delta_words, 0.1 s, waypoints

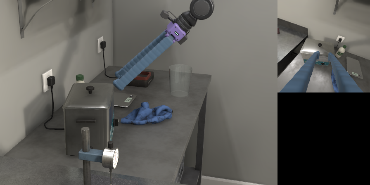R -61 537 1588, -71 70 10, 4 -10 99, 55. Camera 794, 0 35 94, 100 -1 0

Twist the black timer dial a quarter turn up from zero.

R right 30 down 30 away 10 tipaway 2 ccw 1 tipleft 6
